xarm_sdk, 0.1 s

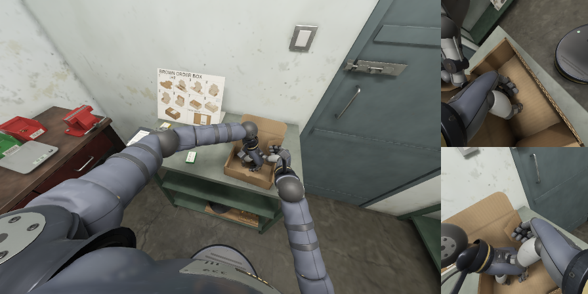R 545 -70 986, 59 64 -50, 73 -68 0, 40, tips 15 19 124, 21 75 126, 4 74 125, -12 75 121, -28 77 109. L 531 -7 863, 5 33 -94, 13 93 33, 25, tips 15 -27 125, 20 -66 125, 4 -68 126, -12 -67 122, -27 -68 109. Base. Head 15 50. Camera 121 21 1474, 62 17 -76, 26 -97 0
right.set_servo_cartesian([545.1, -69.9, 985.5, 179.7, -60.3, 47.3])
right.set_gripper_position(358)
right.move_thumb(15.0, 19.4, 124.2)
right.move_index(21.0, 75.2, 125.5)
right.move_middle(4.3, 74.5, 125.4)
right.move_ring(-12.3, 74.8, 121.5)
right.move_little(-28.0, 77.2, 108.8)
left.set_servo_cartesian([530.8, -7.3, 862.9, 160.5, 0.1, 172.2])
left.set_gripper_position(219)
left.move_thumb(15.1, -27.1, 124.5)
left.move_index(20.4, -66.1, 124.9)
left.move_middle(4.0, -67.5, 125.5)
left.move_ring(-12.2, -66.6, 121.6)
left.move_little(-27.3, -68.5, 108.6)
base.move(0.0, 0.0, 0.0)
head.move(15.0, 50.0)

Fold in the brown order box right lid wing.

right.set_servo_cartesian([549.5, -70.8, 983.4, 180.0, -60.2, 47.1])
right.set_gripper_position(363)
right.move_thumb(15.1, 18.8, 123.7)
right.move_index(21.1, 77.1, 125.8)
right.move_middle(4.3, 74.3, 125.3)
right.move_little(-28.2, 76.7, 109.0)
left.set_servo_cartesian([530.5, -5.4, 853.3, 159.8, -0.3, 172.3])
left.set_gripper_position(315)
left.move_thumb(15.0, -27.3, 124.5)
left.move_index(21.2, -82.2, 127.8)
left.move_middle(3.2, -74.2, 127.8)
left.move_little(-27.2, -68.5, 108.6)
base.move(-0.2, 0.0, 0.0)
